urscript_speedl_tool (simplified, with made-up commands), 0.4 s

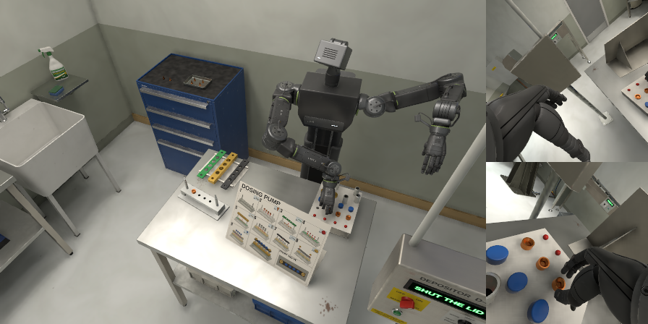R 332 1223 855, 0 100 0, -22 0 -98, 27, tips 12 19 104, 20 59 105, 6 59 105, -9 34 55, -18 32 50. L 641 894 823, 0 100 0, 34 0 94, 81, tips 13 10 103, 18 -89 104, 3 -90 105, -11 -90 102, -24 -88 86. Base. Camera 2197, -4 72 69, 100 5 0

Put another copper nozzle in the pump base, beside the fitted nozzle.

right: speedl(in_tool([0.000, 0.002, 0.016, 0.00, 0.00, 0.00]), a=5)
right: rq_move(214)
right: set_thumb([0.000, 0.003, 0.000])
right: set_index([0.000, -0.013, 0.000])
right: set_middle([0.000, -0.012, 0.000])
right: set_ring([0.000, 0.000, 0.000])
right: set_little([0.000, 0.000, 0.000])
left: speedl(in_tool([0.000, 0.000, 0.000, 0.00, 0.00, 0.00]), a=5)
left: rq_move(0)
left: set_thumb([0.000, 0.000, 0.000])
left: set_index([0.000, 0.000, 0.000])
left: set_middle([0.000, 0.000, 0.000])
left: set_ring([0.000, 0.000, 0.000])
left: set_little([0.000, 0.000, 0.000])
set_base([0.000, 0.000, 0.000])
